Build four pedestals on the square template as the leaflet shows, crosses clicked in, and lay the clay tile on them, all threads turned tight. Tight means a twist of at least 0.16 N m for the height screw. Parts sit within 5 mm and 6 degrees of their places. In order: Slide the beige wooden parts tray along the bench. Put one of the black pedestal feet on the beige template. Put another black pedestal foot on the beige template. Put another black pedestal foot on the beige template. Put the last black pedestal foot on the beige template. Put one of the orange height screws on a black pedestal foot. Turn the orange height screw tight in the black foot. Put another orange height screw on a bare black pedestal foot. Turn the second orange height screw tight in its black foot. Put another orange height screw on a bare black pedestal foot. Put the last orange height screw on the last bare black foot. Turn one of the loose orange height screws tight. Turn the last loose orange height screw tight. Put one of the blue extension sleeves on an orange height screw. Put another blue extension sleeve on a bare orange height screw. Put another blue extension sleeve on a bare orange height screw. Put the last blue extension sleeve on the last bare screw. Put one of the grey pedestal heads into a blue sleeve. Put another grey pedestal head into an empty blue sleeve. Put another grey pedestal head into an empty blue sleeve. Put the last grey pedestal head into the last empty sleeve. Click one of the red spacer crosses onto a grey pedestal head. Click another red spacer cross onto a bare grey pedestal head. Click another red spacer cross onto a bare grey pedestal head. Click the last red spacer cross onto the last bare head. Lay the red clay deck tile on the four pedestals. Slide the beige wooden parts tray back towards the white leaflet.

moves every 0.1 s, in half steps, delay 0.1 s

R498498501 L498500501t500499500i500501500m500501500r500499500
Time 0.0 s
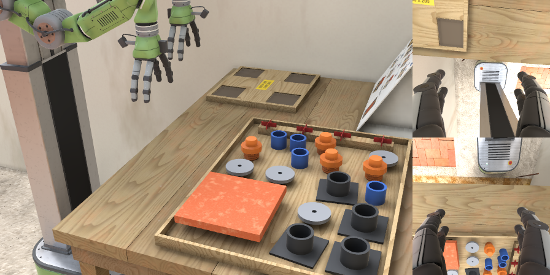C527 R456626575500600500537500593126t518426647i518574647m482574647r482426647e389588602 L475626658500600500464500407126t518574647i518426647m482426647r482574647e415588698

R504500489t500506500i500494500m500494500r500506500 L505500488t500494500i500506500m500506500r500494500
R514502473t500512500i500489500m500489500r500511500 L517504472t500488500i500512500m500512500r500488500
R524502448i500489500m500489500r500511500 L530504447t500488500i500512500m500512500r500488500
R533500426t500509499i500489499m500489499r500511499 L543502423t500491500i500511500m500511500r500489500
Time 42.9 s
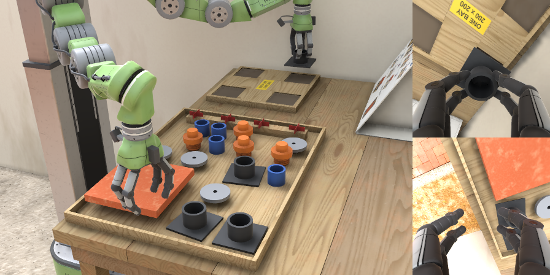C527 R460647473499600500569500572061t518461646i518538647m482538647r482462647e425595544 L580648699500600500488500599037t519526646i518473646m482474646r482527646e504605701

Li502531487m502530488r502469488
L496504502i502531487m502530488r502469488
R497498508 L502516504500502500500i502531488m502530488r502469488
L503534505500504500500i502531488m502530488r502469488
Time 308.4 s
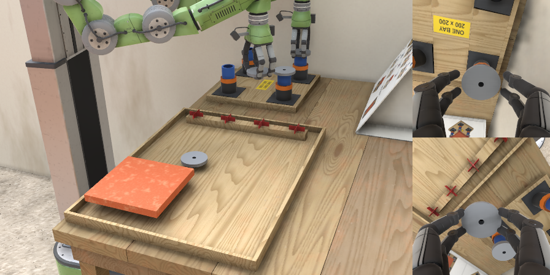C527 R534635625500600500461500592058t519464646i518537647m482536647r482464646e460593616 L579644700500600499529500596078t519547646i518453646m482453646r482547646e503592701

R503502461500508500500i501474494m501475494r501525494 L498456454501508502500
R504502436500514500500i501474494m501475494r501525494 L493468423503514501500
R504502413500518500500i501474494m501475494r501525494 L488486399502520499500
R502502399500520500500i501474494m501475494r501525494 L481500380500524500500
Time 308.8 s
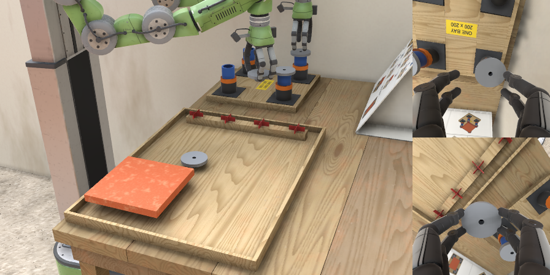C527 R534635618500600500466500594058t519464646i518537647m482536647r482464646e460593613 L579635692500600500534500594078t519547646i518453646m482453646r482547646e504587697

R498502392500522500500i501474494m501475494r501525494 L477502375500524500500
R496502391500524500500i501474494m501475494r501525494 L472502374500524500500
R491502391500524500500i501474494m501475494r501525494 L467502374498524501500
R485502392500522500500i501474494m501475494r501525494 L459504375498526501500
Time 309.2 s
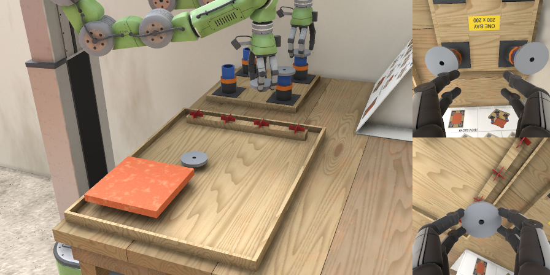C527 R534635597500600500482500598058t519464646i518537647m482536647r482464646e460593603 L574635667501600501550499587078t519547646i518453646m482453646r482547646e501587685

R480502392500522500500i501474494m501475494r501525494 L454502378500526500500
R477502393500524500500i501474494m501475494r501525494 L448502381500526500500
R472502393500524500500i501474494m501475494r501525494 L445502382498524501500
R469504395498522501500i501474494m501475494r501525494 L439504385498524501500
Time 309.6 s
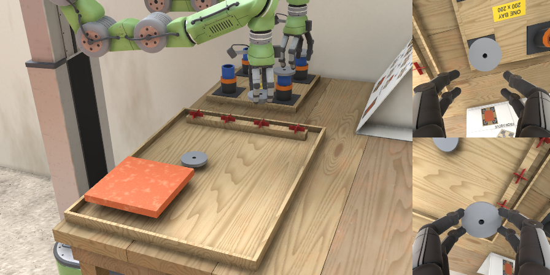C527 R530635575500600501498499600058t519464646i518537647m482536647r482464646e459593593 L565635642501600500565499576078t519547646i518453646m482453646r482547646e496588673

R465504397498522501500i501474494m501475494r501525494 L434502388500524500500
R459504398500524500500i501474494m501475494r501525494 L429504392500526500500
R455504399500524500500i501474494m501475494r501525494 L425504397498526501500
R452504401498522501500i501474494m501475494r501525494 L419504399498526501500
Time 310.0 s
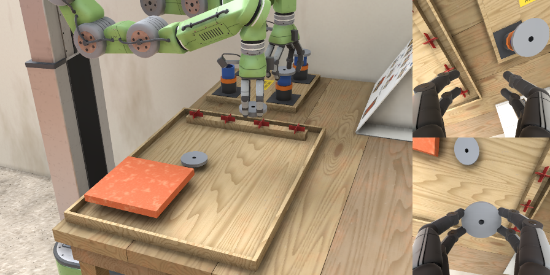C527 R523635553500600500515499599058t519464646i518537647m482536647r482464646e456593584 L551635618501600500577499563078t519547646i518453646m482453646r482547646e490588662

R449502405498522501500i501474494m501475494r501525494 L417502403500524500500
R445502407500524500500i501474494m501475494r501525494 L412502407501524502500
R442504408500524500500i501474494m501475494r501525494 L408502412501524502500
R440504414498522501500i501474494m501475494r501525494 L407504419498524501500
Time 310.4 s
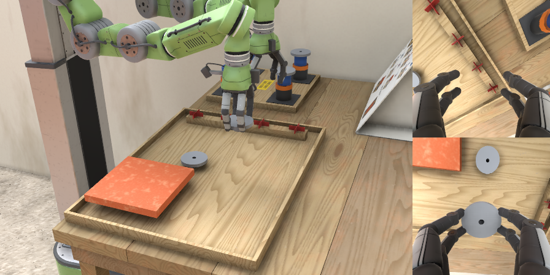C527 R511635533500600501532499595058t519464646i518537647m482536647r482464646e451594575 L533635598501600500588499548078t519547646i518453646m482453646r482547646e481589652

R440504423498520501500i501474494m501475494r501525494 L411504428498524501500
R450502438500516500500i501474494m501475494r501525494 L425502443498520501500
R461504452500512500500i501474494m501475494r501525494 L443502457500514500500
R480504472498508501500i501474494m501475494r501525494 L470504475501508502500
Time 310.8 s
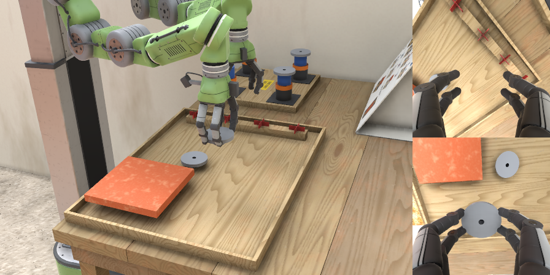C527 R499635518501600500545499589058t519464646i518537647m482536647r482464646e445594568 L514635584501600500594500533078t519547646i518453646m482453646r482547646e472589645

Ri501474494m501475494r501525494e495488498 L490504489e495486498
R501504497i501474494m501475494r501525494 Le500488504
Ri501474494m501475494r501525494
Ri501474494m501475494r501525494
